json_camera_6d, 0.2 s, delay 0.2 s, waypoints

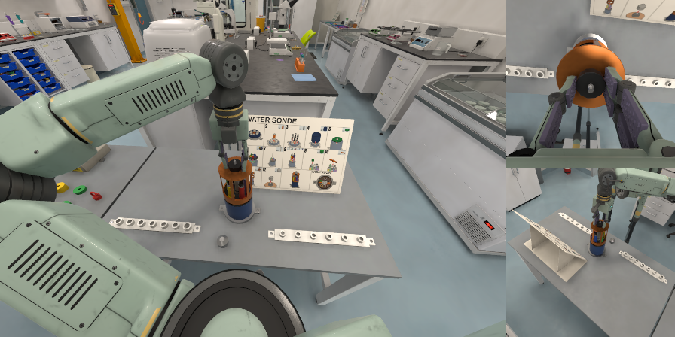R -52 -17 481, 1 71 71, 100 -1 0, 38. Base. Camera 581, 0 -71 -71
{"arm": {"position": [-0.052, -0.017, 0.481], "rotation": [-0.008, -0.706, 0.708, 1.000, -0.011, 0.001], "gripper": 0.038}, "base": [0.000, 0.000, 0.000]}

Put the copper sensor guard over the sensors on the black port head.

{"arm": {"position": [-0.053, -0.017, 0.481], "rotation": [0.208, -0.691, 0.692, 0.978, 0.143, -0.152], "gripper": 0.000}, "base": [0.000, -0.001, 0.001]}
